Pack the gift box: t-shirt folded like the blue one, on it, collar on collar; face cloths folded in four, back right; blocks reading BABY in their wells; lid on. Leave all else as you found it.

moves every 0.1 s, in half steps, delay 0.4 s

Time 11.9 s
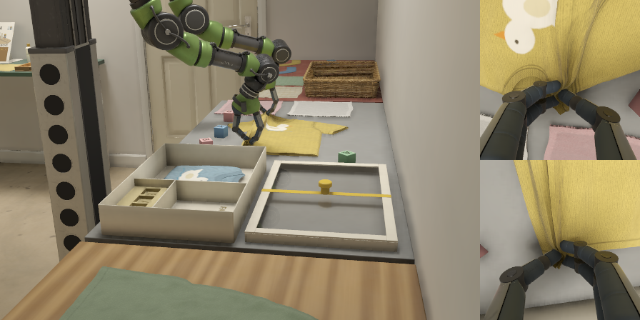C519 R503630681510600498598490481000t500494642i512508645m488508645e441541647 L521630772509600498402510520000t500506642i512493644m488493644e455542750

R505454498495500474500 L505452498495500474500
R507452497495500474500 L505452498495500474500
R507452497495500474500 L507452497495500474500
R507452497495500474500 L507450497495500474500
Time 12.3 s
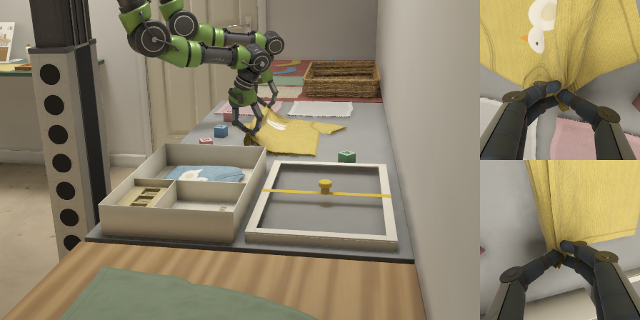C519 R504624681523597496595477481000t500494642i512508645m488508645e432545644 L522624772523597496405523519000t500506642i512493644m488493644e445546748

R507452497495500474500 L507450497495500474500
R507452497495500474500 L507450497495500474500
R506454495496500476500 L507454497496500476500m500514494
R505466496496500482500 L505466498498500481500
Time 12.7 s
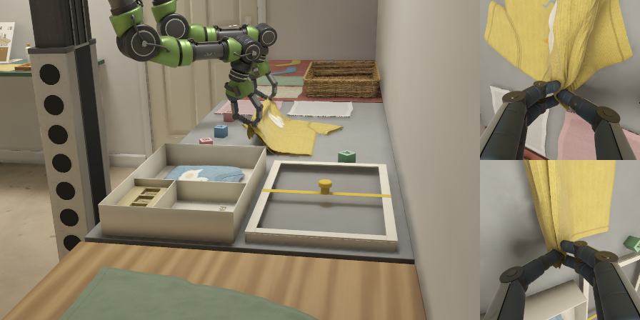C519 R506617681536593493591463482000t500494642i512508645m488508645e425547642 L524617772536593493409536518000t500506642i512493644m488493644e438548747

R501480497
L499490498t500484491
hold
hold
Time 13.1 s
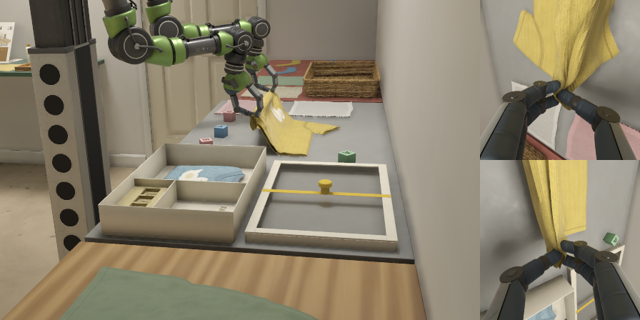C519 R507609680548587490585451483000t500494641i512508645m488508645e420549641 L525609771548587490415549517000t500506642i512493644m488493644e432549746

hold
hold
hold
hold
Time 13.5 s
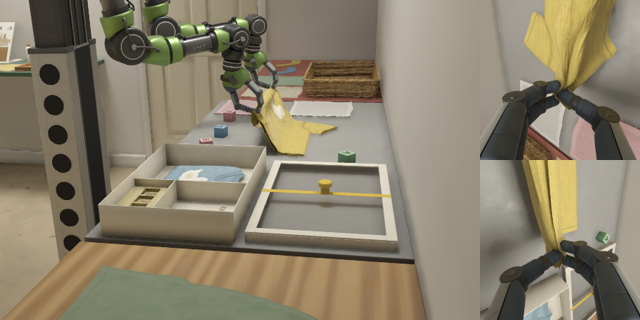C519 R508607680552585489583447484000t500494641i512508645m488508645e418549640 L526607771552585490417553517000t500506642i512493644m488493644e430550745

R497496499 L499496498
R493482499499504492500 L505484496498504495500
R488466497498506486500 L510468493496506486500
R485456496495510480500 L513454490494510481500
R482450495495510478500 L513448490494510476500
R483446497494512476500 L515444489494510476500
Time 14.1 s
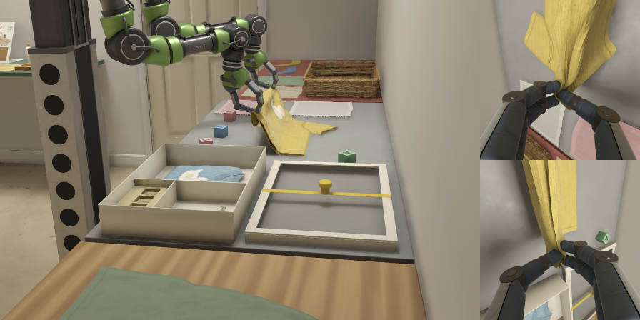C519 R508607680552585489583447484000t500494641i512508645m488508645e418549640 L526606771552585490417553517000t500506642i512493644m488493644e430550745

R483446497494510476500 L517446488494510476500
R483446497494510476500 L517446488494510476500
R483448497494510476500 L517446488494512476500
R483446497494512476500 L517446488494512476500
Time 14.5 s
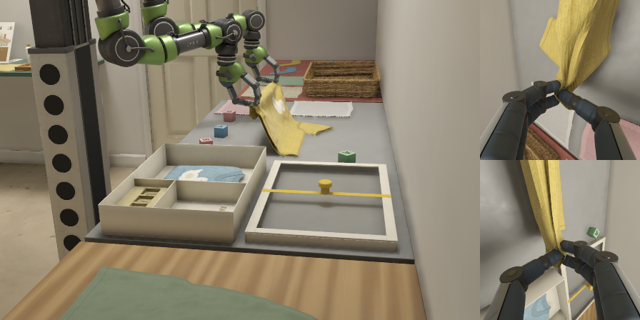C519 R506601680558580486578440481000t500494641i512508645m488508645e414550638 L528601770558580485422560519000t500506642i512493644m488493644e428550745

R481448498492512477500 L517444488494512476500
R481446498492512477500 L517446488494510476500
R481446498492510477500 L517446488492510477500
R480446500492512477500 L517446488492512477500
